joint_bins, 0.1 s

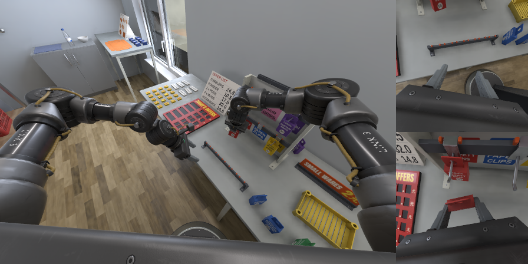R joints 90 14 -112 80 -69 -23 7, 651 -180 127, 41 -18 -90, -50 -87 -5, 53. L joints 85 31 -101 121 -45 -18 -84, 453 40 171, 15 -55 -82, -96 -26 0, 66. Torso joints 779. Base. Camera 128 4 692, 65 4 -76, 6 -100 0

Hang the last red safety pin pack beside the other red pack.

127 113 118 108 123 133 143 119 127 127 128 128 128 127 128 153 130 128 128 128
